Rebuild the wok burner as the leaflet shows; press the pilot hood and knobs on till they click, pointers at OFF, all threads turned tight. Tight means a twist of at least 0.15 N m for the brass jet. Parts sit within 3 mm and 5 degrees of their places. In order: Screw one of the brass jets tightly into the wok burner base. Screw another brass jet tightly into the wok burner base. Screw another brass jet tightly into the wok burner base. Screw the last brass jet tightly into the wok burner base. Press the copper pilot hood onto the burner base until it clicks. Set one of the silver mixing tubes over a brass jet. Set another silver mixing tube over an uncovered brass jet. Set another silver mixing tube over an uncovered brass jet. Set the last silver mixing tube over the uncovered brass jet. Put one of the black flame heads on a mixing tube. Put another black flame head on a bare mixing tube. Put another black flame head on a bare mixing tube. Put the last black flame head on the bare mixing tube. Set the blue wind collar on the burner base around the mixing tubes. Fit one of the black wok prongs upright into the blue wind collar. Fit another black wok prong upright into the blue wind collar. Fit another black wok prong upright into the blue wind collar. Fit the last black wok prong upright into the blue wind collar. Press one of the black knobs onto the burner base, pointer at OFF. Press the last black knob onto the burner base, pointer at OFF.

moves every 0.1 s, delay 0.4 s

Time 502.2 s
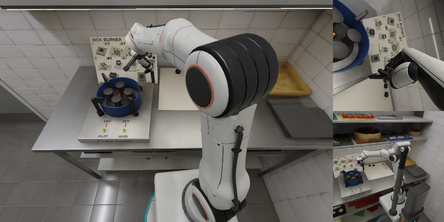C553 R475626417537588528438501579006t521552677i534579678m509579678r485561579l469560572e523536289

R498498499500498501500
R501498499
hold
hold
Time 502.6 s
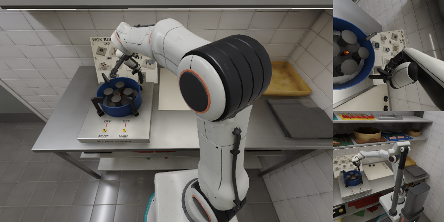C553 R461623413532589533429500570006t521552677i534579678m509579678r485561579l469560572e521537288

R500501497
R499503496
R498504495500500501500
R498505494
